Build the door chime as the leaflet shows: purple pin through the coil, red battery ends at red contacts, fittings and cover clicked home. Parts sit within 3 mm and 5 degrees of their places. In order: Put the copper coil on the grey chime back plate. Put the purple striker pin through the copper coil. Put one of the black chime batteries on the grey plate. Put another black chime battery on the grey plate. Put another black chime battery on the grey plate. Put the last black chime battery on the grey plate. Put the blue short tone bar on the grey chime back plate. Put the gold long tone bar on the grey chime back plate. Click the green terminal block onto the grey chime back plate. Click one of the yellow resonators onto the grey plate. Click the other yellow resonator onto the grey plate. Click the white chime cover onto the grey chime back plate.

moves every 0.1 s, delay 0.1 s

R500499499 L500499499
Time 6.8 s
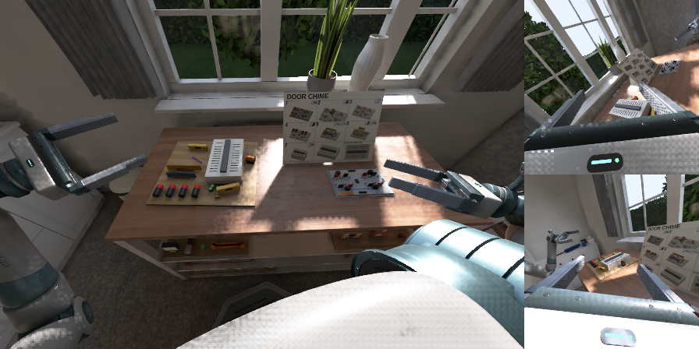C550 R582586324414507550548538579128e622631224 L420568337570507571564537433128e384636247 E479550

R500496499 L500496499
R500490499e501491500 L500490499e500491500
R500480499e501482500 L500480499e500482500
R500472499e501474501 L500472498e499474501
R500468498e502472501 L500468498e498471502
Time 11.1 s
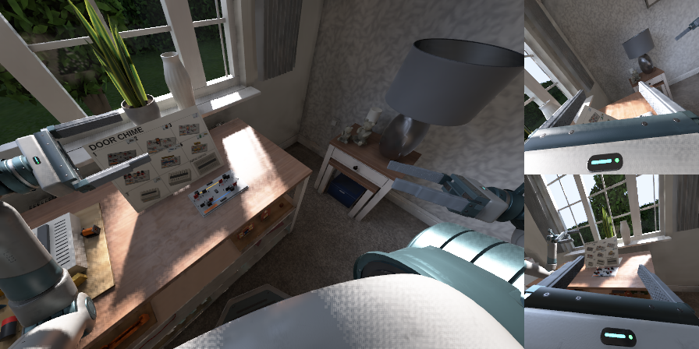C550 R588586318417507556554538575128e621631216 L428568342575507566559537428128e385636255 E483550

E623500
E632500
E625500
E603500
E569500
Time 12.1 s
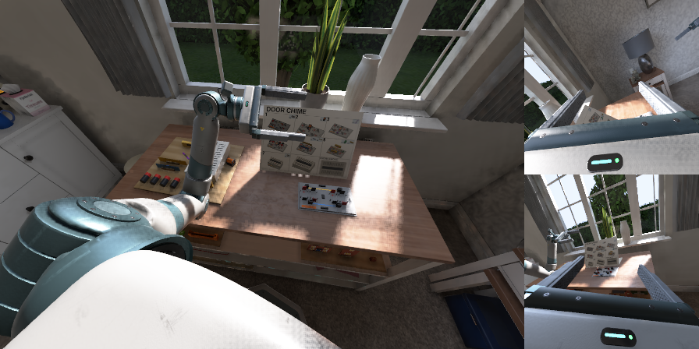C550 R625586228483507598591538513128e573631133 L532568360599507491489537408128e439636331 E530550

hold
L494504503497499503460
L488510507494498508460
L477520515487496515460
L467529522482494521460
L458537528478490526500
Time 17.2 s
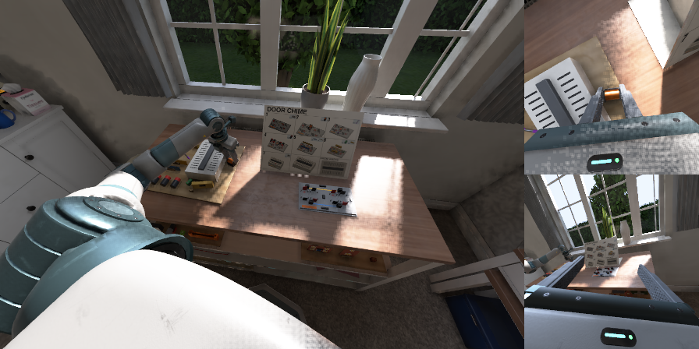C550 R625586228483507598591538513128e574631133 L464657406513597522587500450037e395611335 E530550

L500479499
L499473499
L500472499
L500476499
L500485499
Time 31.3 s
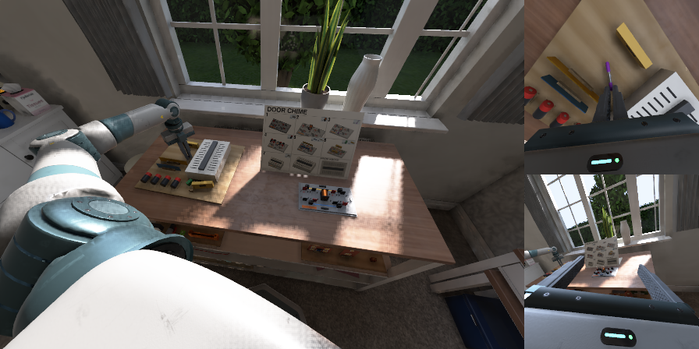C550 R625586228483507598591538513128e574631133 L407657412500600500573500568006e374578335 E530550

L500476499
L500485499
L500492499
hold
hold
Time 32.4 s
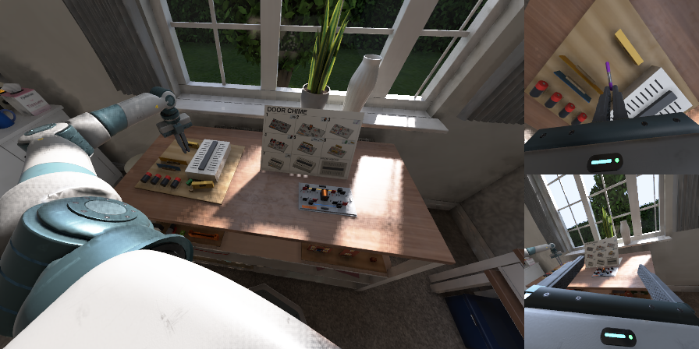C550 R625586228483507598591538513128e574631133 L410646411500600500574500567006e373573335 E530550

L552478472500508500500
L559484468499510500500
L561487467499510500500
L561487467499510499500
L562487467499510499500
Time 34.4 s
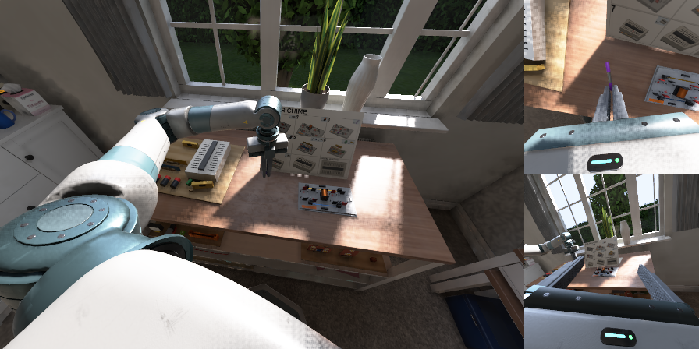C550 R625586227483507598591538513128e573631133 L510634359499600500599501517006e430581366 E530550

L560514468500510499500e565503507
L560515468500510499500e564499505
L559516468500510499500
L560516468500510499500
L559517468500510500500
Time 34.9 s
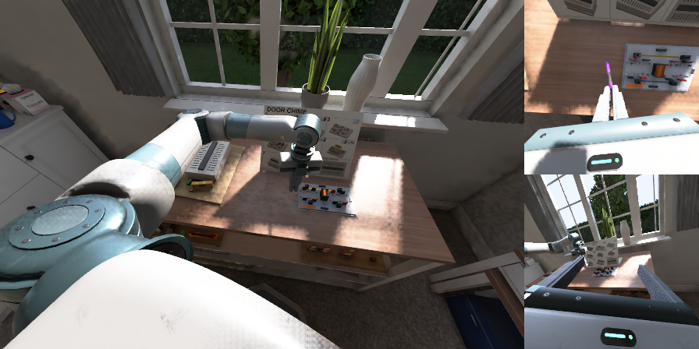C550 R625586227483507598591538513128e573631133 L538642344499600500600501501006e457584367 E530550

L559517468500510499500
L557519469500509499500
L549523473500508499500
L538526479501506499500
L524527487501504499500
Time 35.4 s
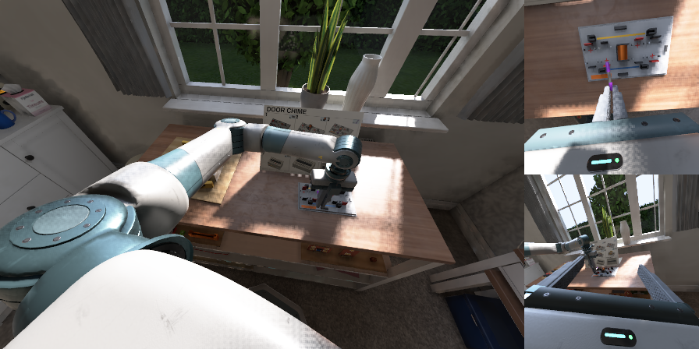C550 R624586227483507598591538513128e573631133 L560651332499600500599501488006e481589360 E530550

L512523493
L504515497500501499500
L500507499
hold
hold
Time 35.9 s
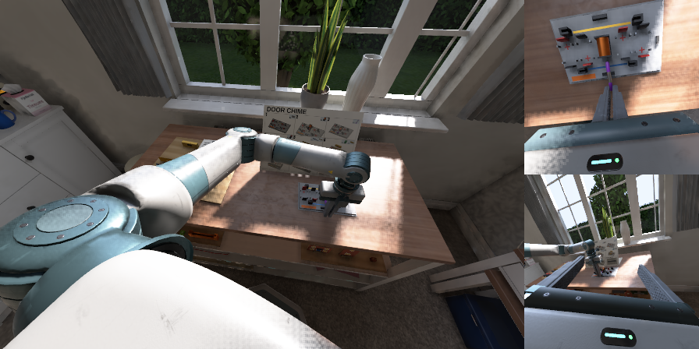C550 R624586227483507598591538513128e573631133 L564657330500600500599500486006e484593358 E530550

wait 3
L498499500
L497499500
hold
L498499500
hold
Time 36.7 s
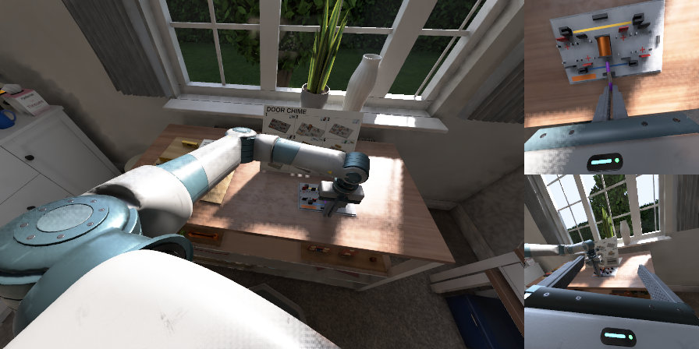C550 R624586227483507598591538513128e573631133 L563657330500600500599500486006e484593358 E530550

hold
L499499502
L500499505
L500499508
L500499509
L500499511
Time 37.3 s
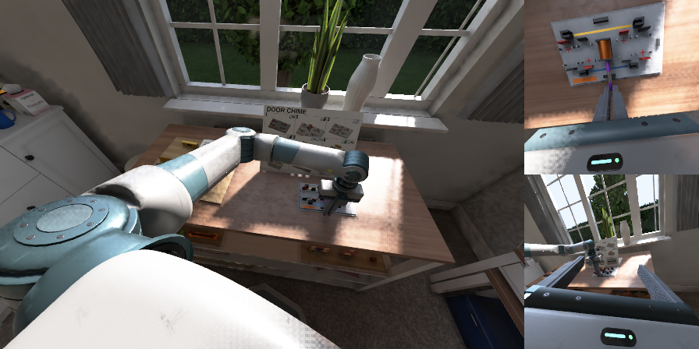C550 R624586227483507598591538513128e573631133 L564658333500600500599500486006e483593359 E530550

L500499512
L501499516
L502499517
L502499519
L502499520
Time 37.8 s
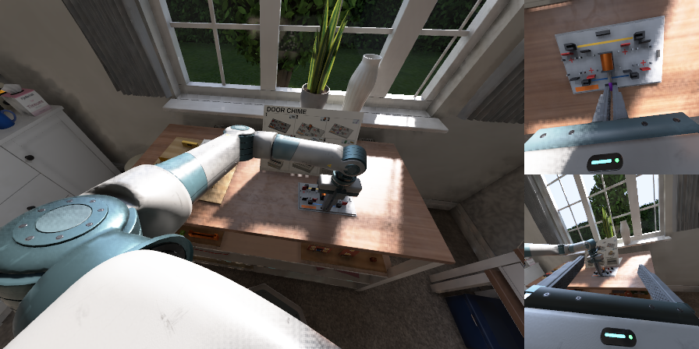C550 R624586227483507598591538513128e573631133 L565657339500600500599500486006e482591359 E530550

L501499519
L501499517
L500499511
hold
hold
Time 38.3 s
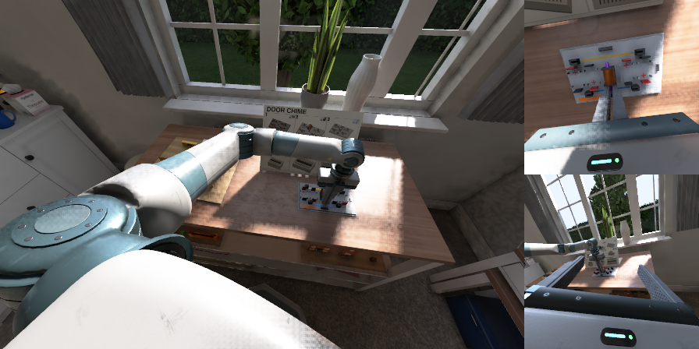C550 R624586227483507598591538513128e573631133 L565657345500600500599500486006e482590360 E530550

hold
hold
L499500500500500500514
L499500500500500500510
hold
hold
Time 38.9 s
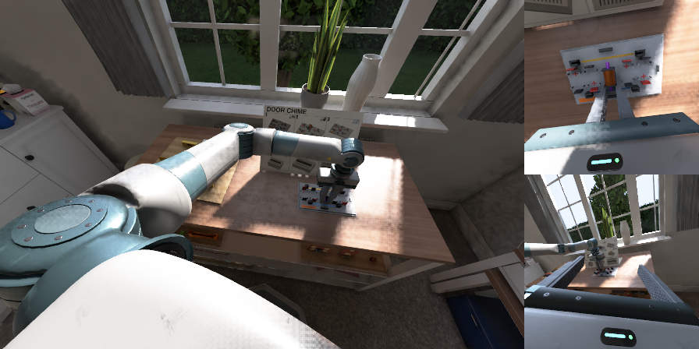C550 R624586227483507598591538513128e573631133 L566658345500600500599500486016e482590360 E530550

L499495499
L499488498
L496477497
L490467497
L477464500
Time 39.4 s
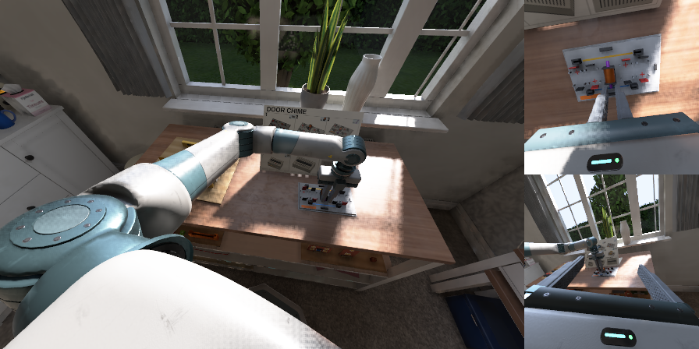C550 R624586227483507598591538513128e573631133 L564650344500600500599500486016e481587361 E530550

L459470504
L444478507500501500500
L436484510
L433486510500501500526
L432487510499501501500
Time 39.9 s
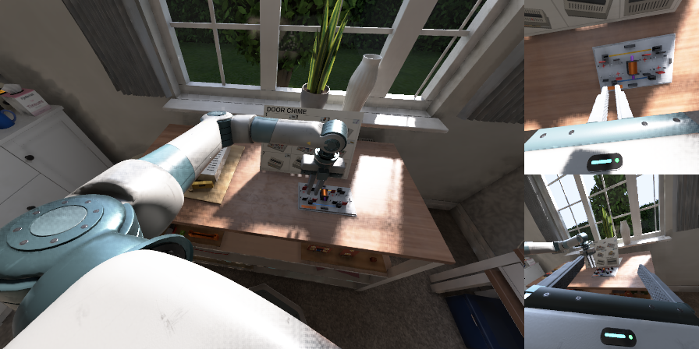C550 R624586227483507598591538513128e573631133 L544642348501600501599499485034e461583367 E530550

L432487510499501501500e433487505
L432487511
L431488511
L431490511500501501500
L431493511
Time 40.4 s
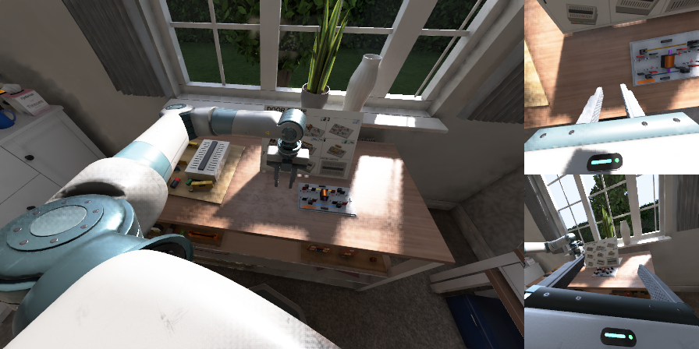C550 R625586227483507598591538513128e573631133 L513637353500600501599500484042e432578367 E530550

L432494510
L432496511499501500500
L432497510
L431499510
L431499510500501501500
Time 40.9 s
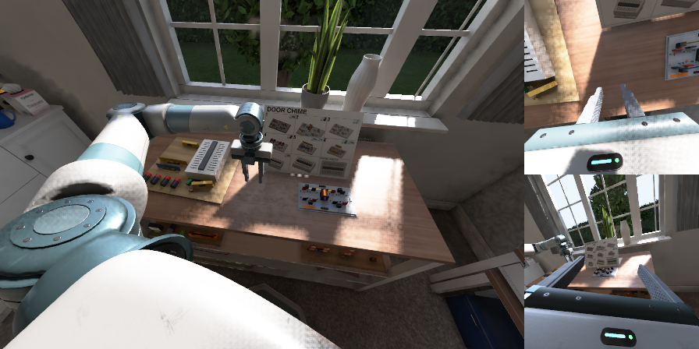C550 R625586227483507598591538513128e573631133 L484636358501600500598499483042e402573358 E530550

L431500511e437478464
L432501511500502501500
L432502511
L432503510500501500500
L432504510
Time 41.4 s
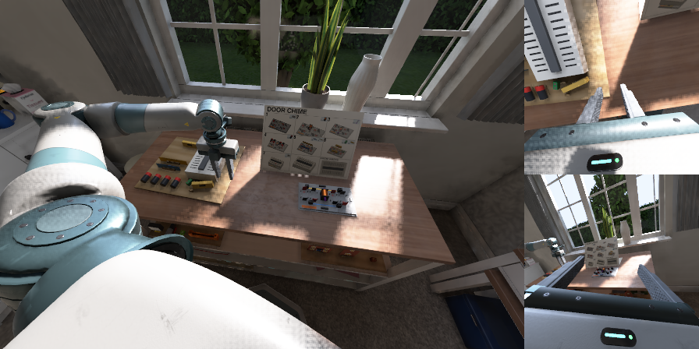C550 R625586228483507598591538513128e574631133 L459637362500600500598500481042e377564341 E530550

L432504510500501500500
L432504511
L432505511
L432506511
L433507510501501500500
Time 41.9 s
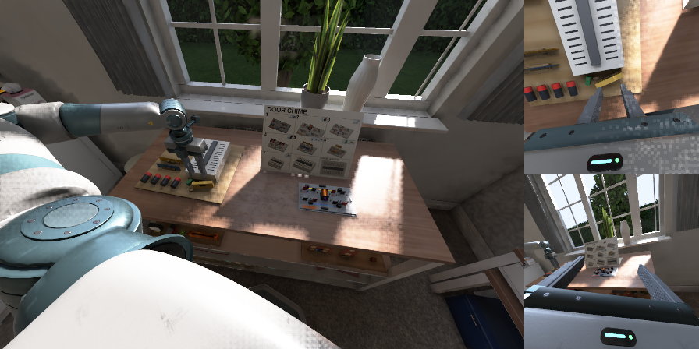C550 R625586228483507598591538513128e574631133 L427639368500600500598499480042e361554322 E530550

L435506510
L439506509
L448505508500501501500e489490478
L459504506
L473503504
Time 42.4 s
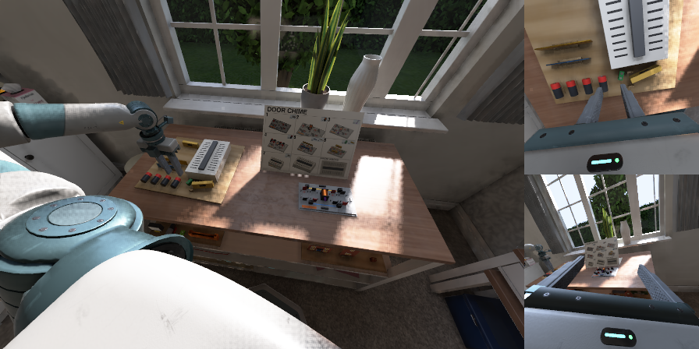C550 R625586228483507598591538513128e574631133 L406642371500600500598500478042e354547310 E530550

L485502502
hold
L499499500
hold
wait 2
L501499499
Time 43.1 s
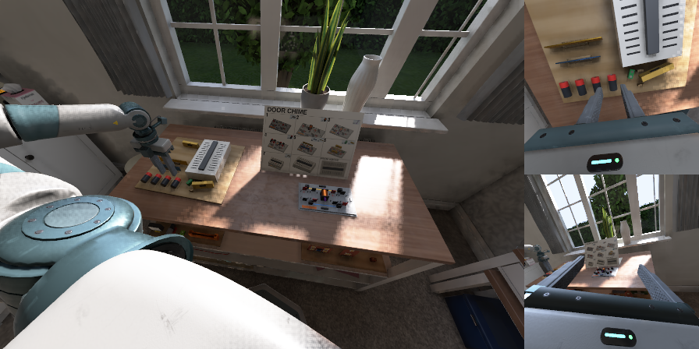C550 R625586228483507598591538513128e574631133 L402643372500600500598500478042e354547309 E530550

L502499499
L503499499
hold
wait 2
L500506499
L500515499
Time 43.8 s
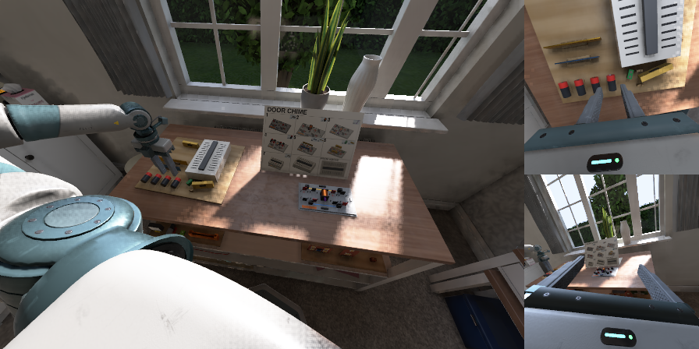C550 R625586228483507598591538513128e574631133 L403643372500600500598500478042e354547309 E530550

L500527499
L500535499
L500536499
L500531500
L500523499
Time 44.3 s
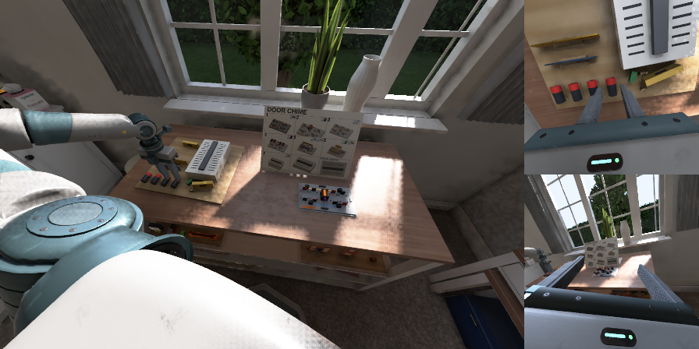C550 R625586228483507598591538513128e574631133 L403655372500600499598500478042e356550314 E530550

L500515500501501500500
L500509499
L500503499
hold
L500499499500500500460
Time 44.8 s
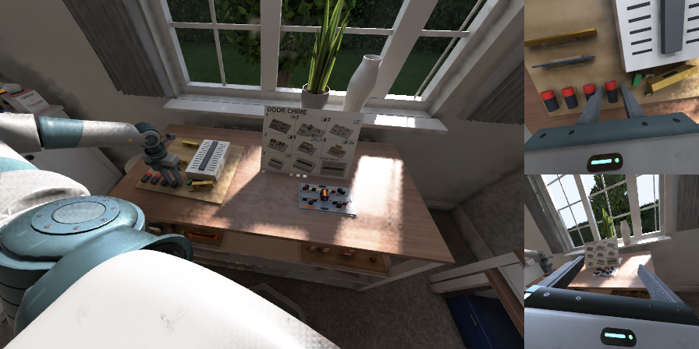C550 R625586228483507598591538513128e574631133 L403661372500600500597500477042e357551315 E530550

L500499500500500500460
L500499500500500500460
hold
L500498500
L500494500
L500488499
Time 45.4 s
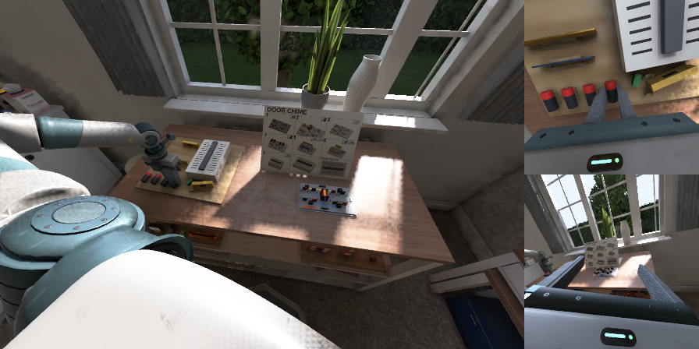C550 R625586228483507598591538513128e574631133 L403661372500600500597500477025e357551315 E530550

L501479499
L501473499
L501472499
L500477499
L500485499
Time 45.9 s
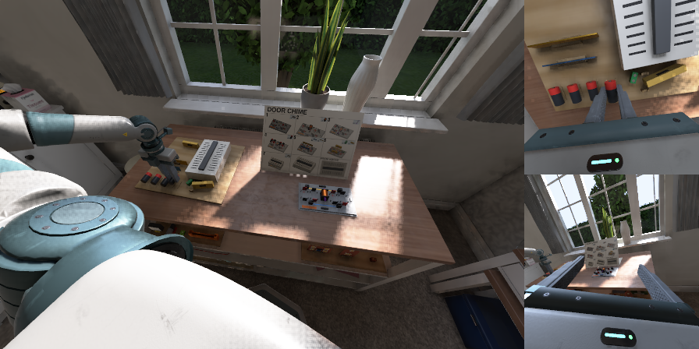C550 R625586228483507598591538513128e574631133 L403652372500600500597500477025e355548312 E530550

hold
hold
hold
L510497498500504500500
L521496497500509500500
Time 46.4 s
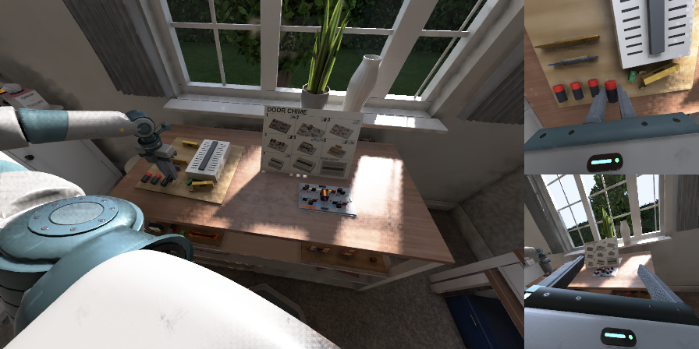C550 R625586228483507598592538513128e574631133 L404649372500600500597500475025e355548311 E530550

L536494495500517500500
L548492495500522500500
L558491493500528500500
L566490492500531500500
L570490492500533499500
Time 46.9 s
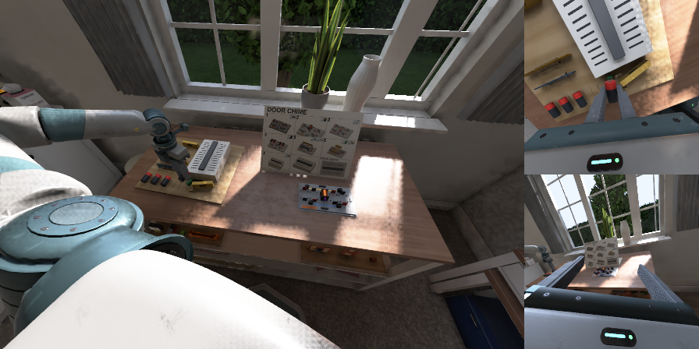C550 R625586228483507598591538513128e574631133 L423647369500600500584500447025e360553320 E530550

L571491492500533499500
L571492491500533499500
L571493491500533500500e539526545
L571493491500534500500e546523547
L571493491500534500500
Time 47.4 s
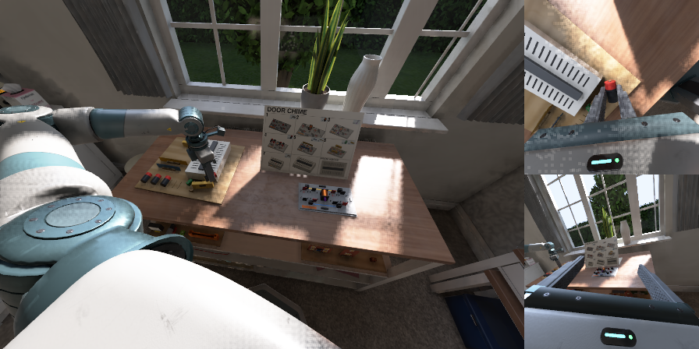C550 R625586228483507598591538513128e574631133 L456643366500600500545500411025e374564338 E530550

L571494491500534500500
L571496491500533500500
L571496491500534499500
L571497491500534499500
L571497491500534499500
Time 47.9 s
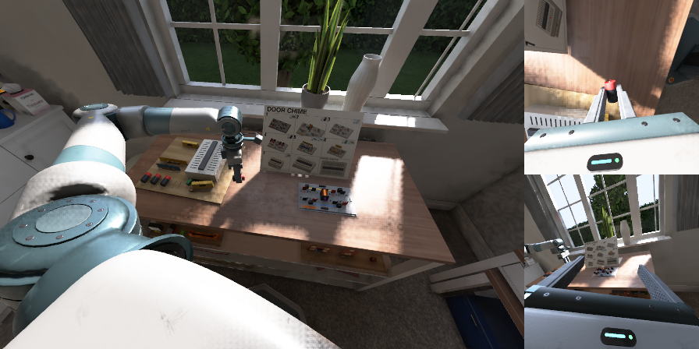C550 R625586228483507598591538513128e574631133 L486642362500600500497500400025e398572356 E530550

L571498491500533500500e570511530
L571499491500533500500e573506527
L571499491501534499500e573505522
L571501491501534499500
L571501492500534499500
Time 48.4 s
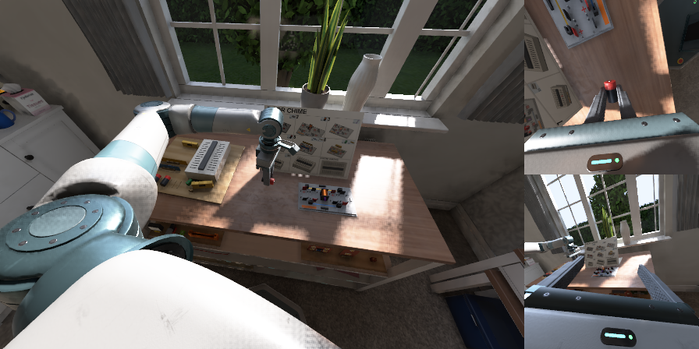C550 R625586227483507598591538513128e573631132 L516642359500600500449500414025e429576367 E530550

L571502491500533499500
L571502491500533499500
L570503491501533499500
L570504491501534499500
L570505492501534499500
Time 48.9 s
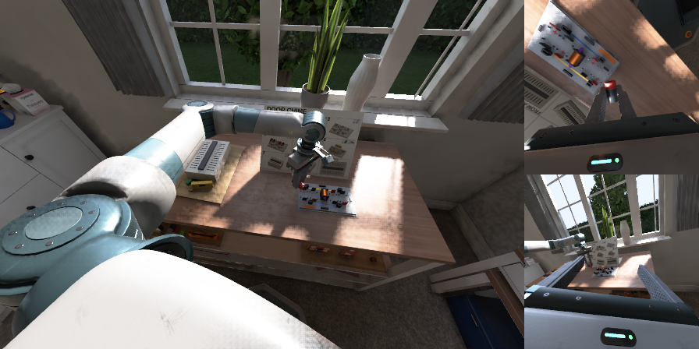C550 R625586227483507598591538513128e573631132 L543643356499600499417499444025e459577368 E530550

L570505492500534499500
L570506492500533499500
L568507492501533499500
L565507492501531499500
L559507493501529499500
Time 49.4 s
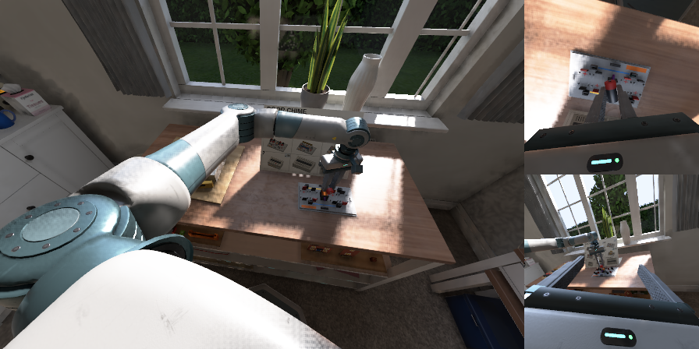C550 R624586227483507598591538513128e573631132 L572647352499600499401499489025e488576362 E530550

L548506495501523499500
L536504496501518499500
L521502498
L509500499500505499500
hold
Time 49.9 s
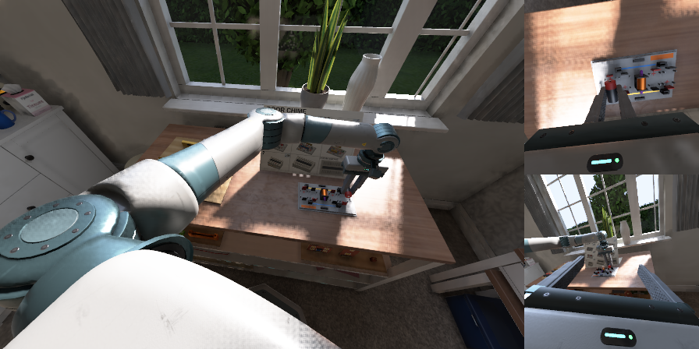C550 R624586227483507598591538513128e573631133 L587649351499600500401500514025e502575355 E530550

hold
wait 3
L498499500
L497499500
hold
L497499500
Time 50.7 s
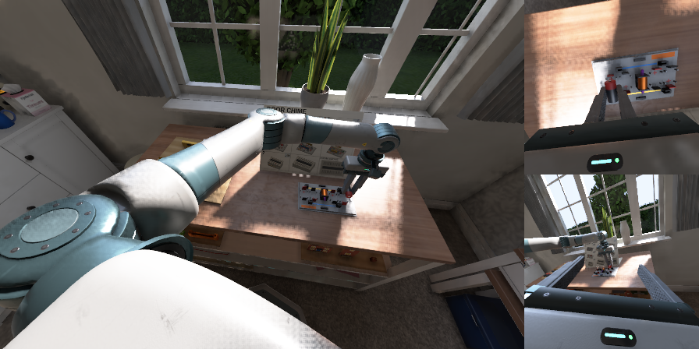C550 R624586227483507598591538513128e573631133 L587649351500600500401500514025e502576355 E530550

hold
hold
hold
L499504500
L500510500
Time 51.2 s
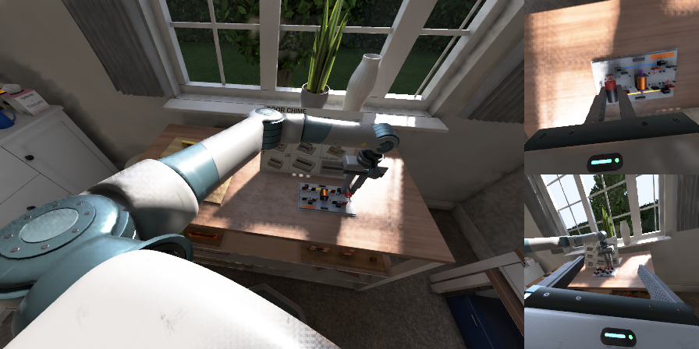C550 R624586227483507598591538513128e573631133 L587649351500600500401500514025e502576356 E530550

L500516500
L500519500
L499519499
L499517499
L499514499
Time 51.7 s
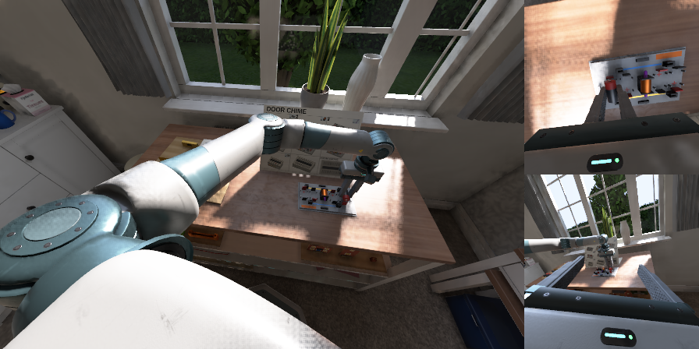C550 R624586227483507598591538513128e573631132 L587658351500600499401500514025e502580354 E530550

L499511500
L499507500
hold
hold
hold
L499500499500501500515
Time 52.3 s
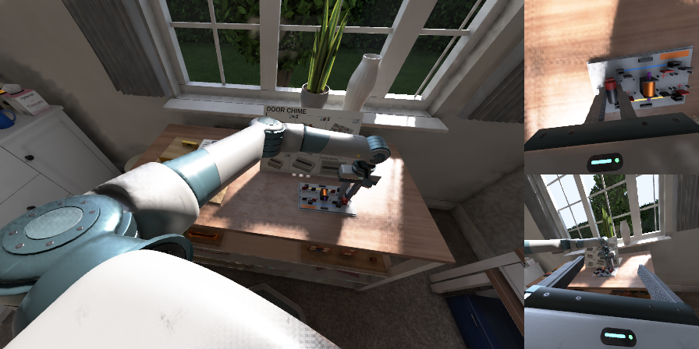C550 R624586227483507598591538513128e573631133 L587660351500600500401500514025e503582354 E530550

L499500499500501500505
hold
hold
L499495500
L498488500
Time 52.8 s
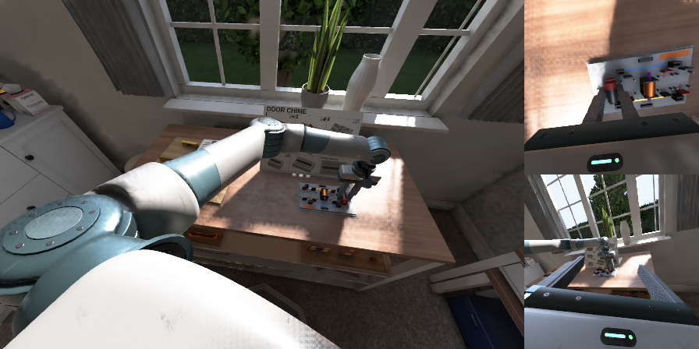C550 R624586227483507598591538513128e573631133 L587660351500600500401500515030e503582353 E530550

L497476500500499500500
L496464500
L486459502500494500500
L469464503500487500500
L451474506500480500500
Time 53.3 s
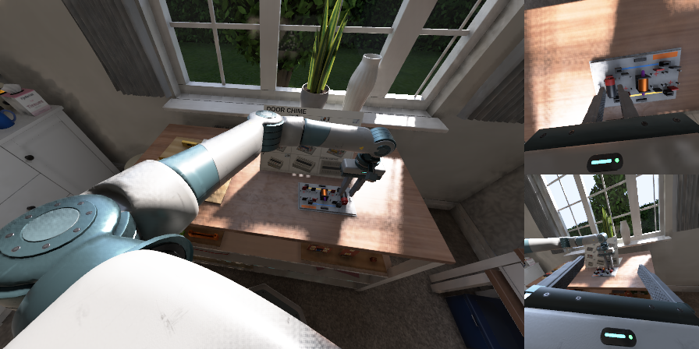C550 R624586227483507598591538513128e572631133 L585649351500600500401500511030e498575358 E530550

L438483507500475500500
L433487508499472500512
L430489508499471500500
L430490508499471501500
L430490508499471501500
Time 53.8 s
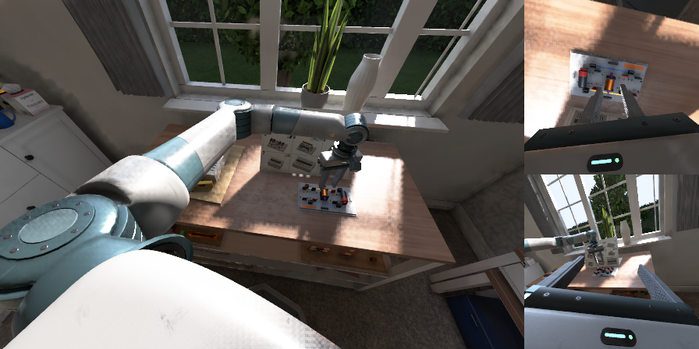C550 R624586227483507598591538513128e573631132 L560642354501600500403501474042e472574367 E530550

L430490507499471501500
L429491507499471501500
L429492507500471501500
L429493508500470501500
L430494508500470500500
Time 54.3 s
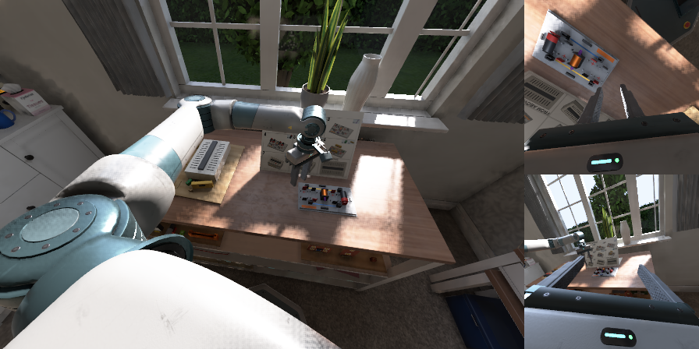C550 R625586227483507598591538513128e573631132 L531638358500600500422500437042e444573369 E530550

L430495508499470500500
L430497508499471500500
L430498508499471501500
L430500508500471501500
L430500507500471501500
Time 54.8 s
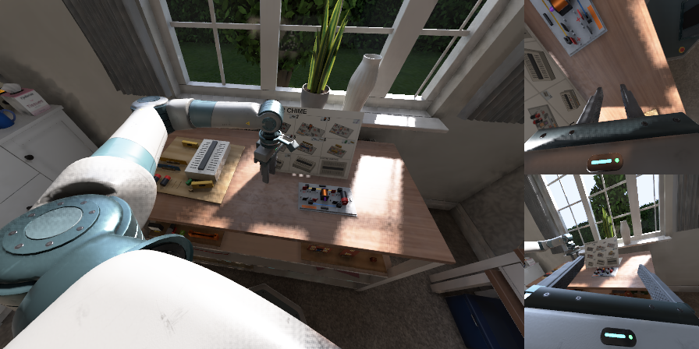C550 R625586227483507598591538513128e573631132 L502637362501600500456500410042e414571363 E530550

L430501507500471501500
L430502507500471500500
L431503508500471500500
L431504508500471500500
L431505507500471501500
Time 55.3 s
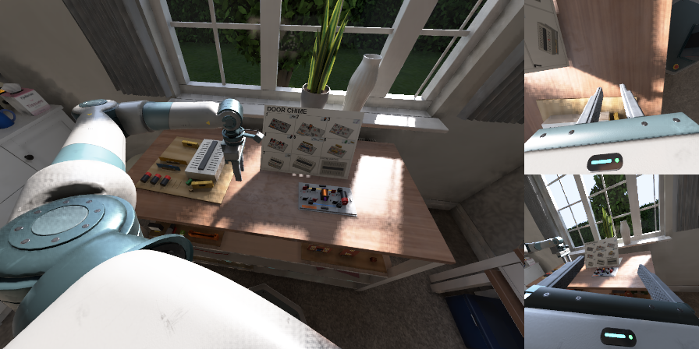C550 R625586228483507598591538513128e574631133 L470638366501600500502500400042e387567349 E530550

L431506507500471501500
L431506507500471500500
L431506508500471500500
L431506508500471500500
L431507507500472501500
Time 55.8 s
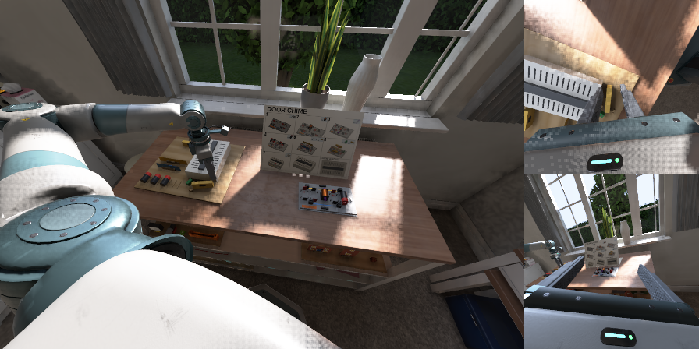C550 R625586228483507598591538513128e574631133 L444641369501600500539500408042e367559331 E530550

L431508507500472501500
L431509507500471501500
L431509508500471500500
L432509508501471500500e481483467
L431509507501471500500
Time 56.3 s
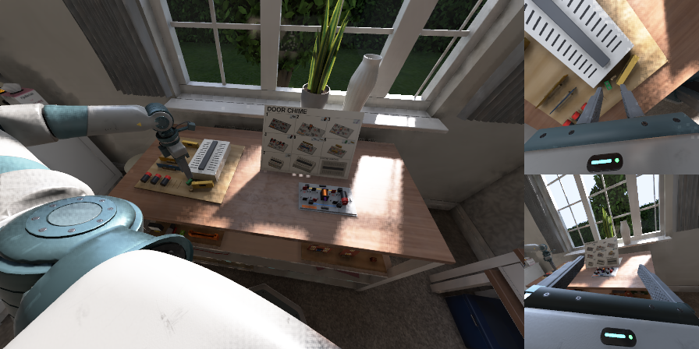C550 R625586228483507598591538513128e574631133 L412645373500600499577499436042e357550315 E530550

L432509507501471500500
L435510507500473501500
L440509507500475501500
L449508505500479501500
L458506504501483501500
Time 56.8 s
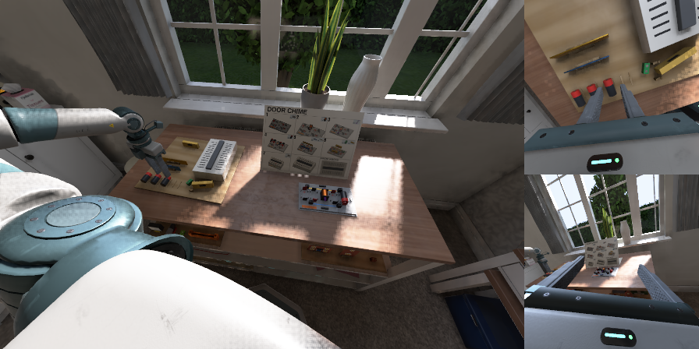C550 R625586228483507598591538513128e574631133 L386650376501600500595499469042e353546307 E530550

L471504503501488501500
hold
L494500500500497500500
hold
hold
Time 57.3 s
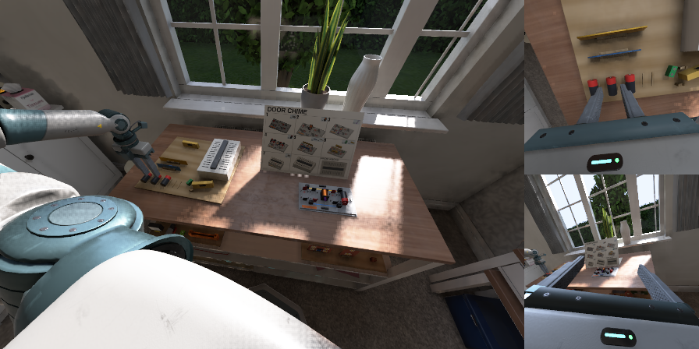C550 R625586228483507598592538513128e574631133 L378651377500600500598500480042e353545306 E530550

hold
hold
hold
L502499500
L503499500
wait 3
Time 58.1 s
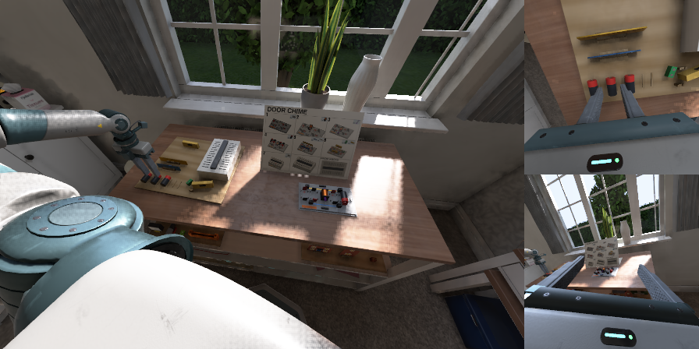C550 R625586228483507598592538513128e574631133 L379651377500600500598500480042e353545306 E530550

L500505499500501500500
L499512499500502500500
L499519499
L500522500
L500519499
